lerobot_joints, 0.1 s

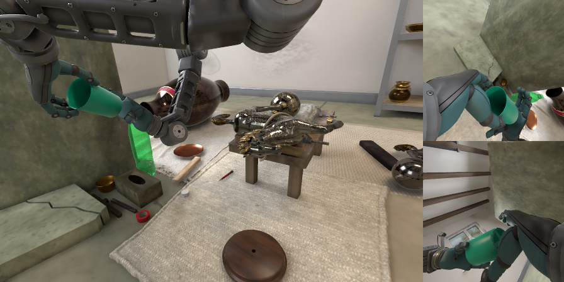R joints -13 -1 -30 59 26 90 47, 357 -82 441, 81 44 39, 24 -85 46, 96, tips 15 -35 108, 21 130 107, 4 130 109, -12 127 107. L joints 22 13 -38 89 62 -81 37, 409 -49 477, -71 -49 -51, -70 43 57, 67, tips 15 -7 124, 21 -89 125, 4 -89 125, -12 -84 122. Torso joints 10. Base. Camera 460 524 546, -53 -76 -39, -80 60 -7
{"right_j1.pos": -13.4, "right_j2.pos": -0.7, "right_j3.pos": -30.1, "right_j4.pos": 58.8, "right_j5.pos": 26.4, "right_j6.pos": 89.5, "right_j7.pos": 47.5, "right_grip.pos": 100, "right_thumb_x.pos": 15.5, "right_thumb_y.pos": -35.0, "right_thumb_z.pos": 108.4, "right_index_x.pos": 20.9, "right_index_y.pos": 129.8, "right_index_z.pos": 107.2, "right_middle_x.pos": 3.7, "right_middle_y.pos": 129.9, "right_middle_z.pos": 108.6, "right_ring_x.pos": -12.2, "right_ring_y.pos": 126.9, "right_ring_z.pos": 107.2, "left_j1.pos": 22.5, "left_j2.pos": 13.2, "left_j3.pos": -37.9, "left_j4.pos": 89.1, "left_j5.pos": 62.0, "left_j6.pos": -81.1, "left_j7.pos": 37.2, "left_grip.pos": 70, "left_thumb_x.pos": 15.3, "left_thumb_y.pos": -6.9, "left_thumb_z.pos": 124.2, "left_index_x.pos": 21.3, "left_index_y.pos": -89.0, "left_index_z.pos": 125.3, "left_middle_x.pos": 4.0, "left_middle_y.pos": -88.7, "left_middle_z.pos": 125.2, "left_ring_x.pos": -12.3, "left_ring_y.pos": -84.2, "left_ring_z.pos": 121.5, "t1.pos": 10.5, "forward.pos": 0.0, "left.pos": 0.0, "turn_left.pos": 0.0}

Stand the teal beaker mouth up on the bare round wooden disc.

{"right_j1.pos": -13.4, "right_j2.pos": -0.7, "right_j3.pos": -30.1, "right_j4.pos": 58.6, "right_j5.pos": 26.4, "right_j6.pos": 89.7, "right_j7.pos": 47.6, "right_grip.pos": 100, "right_thumb_x.pos": 15.5, "right_thumb_y.pos": -33.0, "right_thumb_z.pos": 110.4, "right_index_x.pos": 20.9, "right_index_y.pos": 123.8, "right_index_z.pos": 112.2, "right_middle_x.pos": 3.7, "right_middle_y.pos": 124.9, "right_middle_z.pos": 112.6, "right_ring_x.pos": -12.2, "right_ring_y.pos": 123.9, "right_ring_z.pos": 111.2, "left_j1.pos": 22.6, "left_j2.pos": 13.3, "left_j3.pos": -37.7, "left_j4.pos": 88.8, "left_j5.pos": 62.2, "left_j6.pos": -81.1, "left_j7.pos": 37.0, "left_grip.pos": 54, "left_thumb_x.pos": 15.9, "left_thumb_y.pos": -17.3, "left_thumb_z.pos": 123.8, "left_index_x.pos": 20.9, "left_index_y.pos": -83.2, "left_index_z.pos": 125.5, "left_middle_x.pos": 4.0, "left_middle_y.pos": -84.0, "left_middle_z.pos": 124.4, "left_ring_x.pos": -12.3, "left_ring_y.pos": -84.0, "left_ring_z.pos": 121.5, "t1.pos": 10.5, "forward.pos": -0.1, "left.pos": -0.1, "turn_left.pos": 0.0}
